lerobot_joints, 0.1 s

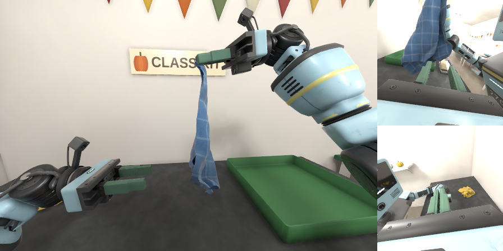R joints 145 19 -41 52 -50 87 -36, 567 -71 459, -11 97 -20, 99 11 1, 2. L joints 102 45 -49 106 -33 46 -57, 518 64 206, -6 -99 8, -100 6 1, 41. Torso joints 217. Base. Head -6 12. Camera 263 -10 370, 97 -10 -20, -10 -99 0
{"right_j1.pos": 145.2, "right_j2.pos": 19.0, "right_j3.pos": -41.3, "right_j4.pos": 51.5, "right_j5.pos": -49.6, "right_j6.pos": 86.5, "right_j7.pos": -35.8, "right_grip.pos": 2, "left_j1.pos": 102.5, "left_j2.pos": 44.9, "left_j3.pos": -48.7, "left_j4.pos": 105.5, "left_j5.pos": -32.9, "left_j6.pos": 45.7, "left_j7.pos": -57.5, "left_grip.pos": 38, "t1.pos": 217.4, "forward.pos": 0.0, "left.pos": 0.0, "turn_left.pos": 0.0, "pan.pos": -5.8, "tilt.pos": 11.6}

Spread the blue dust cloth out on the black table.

{"right_j1.pos": 145.3, "right_j2.pos": 19.0, "right_j3.pos": -41.4, "right_j4.pos": 51.5, "right_j5.pos": -49.7, "right_j6.pos": 86.5, "right_j7.pos": -35.8, "right_grip.pos": 5, "left_j1.pos": 103.7, "left_j2.pos": 45.5, "left_j3.pos": -50.4, "left_j4.pos": 105.4, "left_j5.pos": -31.0, "left_j6.pos": 45.1, "left_j7.pos": -58.8, "left_grip.pos": 38, "t1.pos": 217.4, "forward.pos": 0.0, "left.pos": 0.0, "turn_left.pos": 0.0, "pan.pos": -5.7, "tilt.pos": 11.6}
